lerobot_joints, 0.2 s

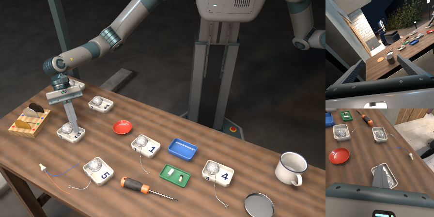R joints -3 41 27 84 -110 77 -56, 523 -606 44, 55 32 -77, 50 -86 0, 0. L joints -24 25 50 128 -78 68 -69, 414 417 285, 80 -57 -19, -59 -73 -34, 128. Torso joints 812. Base. Camera 1244 -219 817, -75 -4 -67, -6 100 0
{"right_j1.pos": -3.1, "right_j2.pos": 40.7, "right_j3.pos": 27.2, "right_j4.pos": 84.4, "right_j5.pos": -109.8, "right_j6.pos": 76.7, "right_j7.pos": -55.8, "right_grip.pos": 0, "left_j1.pos": -24.4, "left_j2.pos": 25.0, "left_j3.pos": 50.1, "left_j4.pos": 128.3, "left_j5.pos": -78.0, "left_j6.pos": 67.8, "left_j7.pos": -68.7, "left_grip.pos": 100, "t1.pos": 812.0, "forward.pos": 0.0, "left.pos": 0.0, "turn_left.pos": 0.0}

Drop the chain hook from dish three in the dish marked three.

{"right_j1.pos": -3.0, "right_j2.pos": 40.7, "right_j3.pos": 27.1, "right_j4.pos": 84.2, "right_j5.pos": -110.0, "right_j6.pos": 76.5, "right_j7.pos": -55.9, "right_grip.pos": 0, "left_j1.pos": -24.4, "left_j2.pos": 25.0, "left_j3.pos": 50.1, "left_j4.pos": 128.2, "left_j5.pos": -78.0, "left_j6.pos": 67.8, "left_j7.pos": -68.7, "left_grip.pos": 100, "t1.pos": 812.0, "forward.pos": 0.0, "left.pos": 0.0, "turn_left.pos": 0.0}
